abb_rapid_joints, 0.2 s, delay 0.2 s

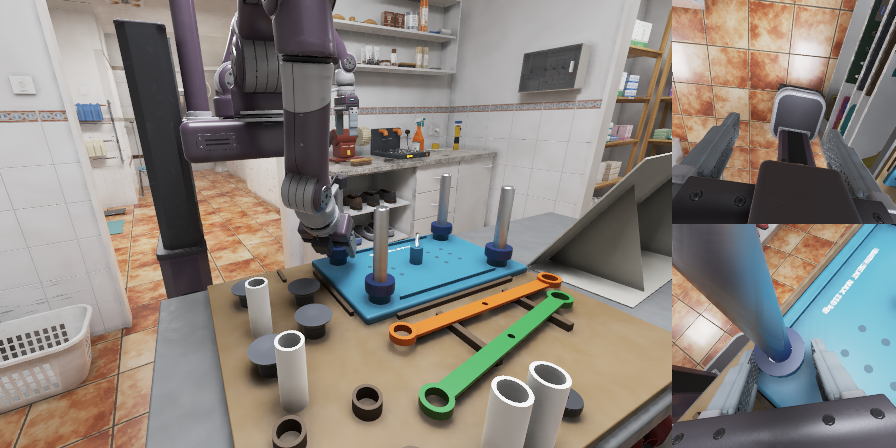R joints 91 40 61 89 50 37 -11, 158 -315 921, 47 51 -72, 74 -68 0, 58. L joints -1 23 13 106 0 38 1, 436 180 1138, 0 0 -100, 0 -100 0, 94. Torso joints 874. Base. Camera -108 -884 1192, 40 86 -32, 90 -43 -2
T_ROB_R: MoveAbsJ [91.0,39.7,60.9,89.2,49.7,36.7,-10.6], vmax, fine, tool0;
T_ROB_R: g_MoveTo 57.5;
T_ROB_L: MoveAbsJ [-1.2,22.9,12.9,105.9,0.0,38.3,1.2], vmax, fine, tool0;
T_ROB_L: g_MoveTo 94.0;
Set_torso [873.5];
Set_base [0.0,0.0,0.0];

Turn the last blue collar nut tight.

T_ROB_R: MoveAbsJ [90.6,38.7,63.0,89.6,52.3,36.0,-13.0], vmax, fine, tool0;
T_ROB_R: g_MoveTo 55.9;
T_ROB_L: MoveAbsJ [-1.2,22.8,12.9,106.0,0.0,38.3,1.2], vmax, fine, tool0;
Set_base [0.1,0.0,0.0];
